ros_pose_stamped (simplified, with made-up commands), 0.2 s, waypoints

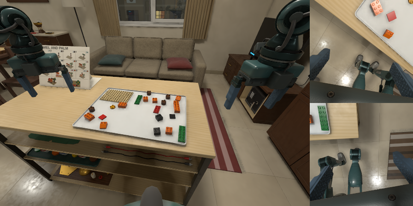R 391 -278 274, 0 0 -100, 0 -100 0, 110. L 501 354 258, 0 0 -100, 25 -97 0, 110. Base. Head -1 38. Camera 115 -2 498, 79 -2 -62, -2 -100 0
right_pose: {position: {x: 0.3909, y: -0.2784, z: 0.2738}, orientation: {x: -1.000, y: 0.000, z: -0.001, w: 0.000}}
right_gripper: {position: 0.1100}
left_pose: {position: {x: 0.5008, y: 0.3545, z: 0.2584}, orientation: {x: -0.992, y: -0.125, z: -0.001, w: 0.001}}
left_gripper: {position: 0.1100}
base: {forward: 0.0000, left: 0.0000, turn_left: 0.000}
head: {pan: -0.020, tilt: 0.664}

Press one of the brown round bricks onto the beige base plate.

right_pose: {position: {x: 0.3914, y: -0.2786, z: 0.2735}, orientation: {x: -1.000, y: 0.000, z: 0.000, w: 0.000}}
left_pose: {position: {x: 0.5012, y: 0.3542, z: 0.2582}, orientation: {x: -0.992, y: -0.125, z: -0.001, w: 0.001}}
base: {forward: 0.0408, left: 0.0017, turn_left: -0.233}
